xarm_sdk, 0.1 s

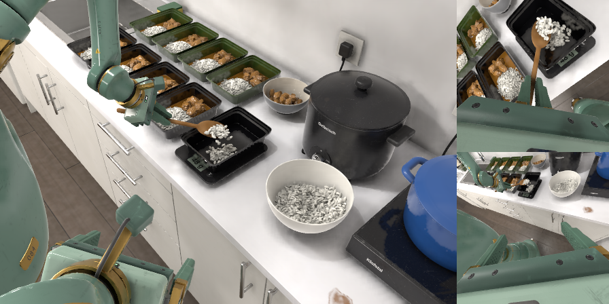R 405 -120 385, 4 74 -67, 98 -17 -12, 110. L 305 449 122, 48 35 -80, -7 -90 -44, 10. Camera 529 -377 814, -5 72 -70, 100 7 1
right.set_servo_cartesian([405.5, -119.9, 385.1, -169.4, -47.2, 72.4])
right.set_gripper_position(850)
left.set_servo_cartesian([305.5, 449.5, 122.1, -151.5, -23.9, -17.1])
left.set_gripper_position(80)

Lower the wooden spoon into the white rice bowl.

right.set_servo_cartesian([405.7, -120.1, 385.0, -169.4, -47.3, 72.4])
left.set_servo_cartesian([306.2, 449.2, 123.5, -144.0, -18.1, -22.1])
left.set_gripper_position(0)
